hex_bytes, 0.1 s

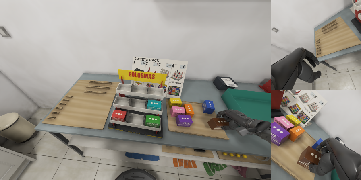R 476 506 279, 0 98 21, 0 -21 98, 28, tips 15 17 124, 16 75 125, 6 45 63, -10 42 56, -22 41 51. L -463 319 125, 0 100 0, 20 0 -98, 18, tips 13 -29 124, 21 -62 125, 4 -62 125, -10 -40 66, -22 -39 60. Base. Camera 610, 0 68 73, 100 0 0

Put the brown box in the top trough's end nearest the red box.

8707B7716800800800DD9800800800800800800800800800800800800800800800800800800800800800CF2800800800800800800800800800800800800800800800800800800
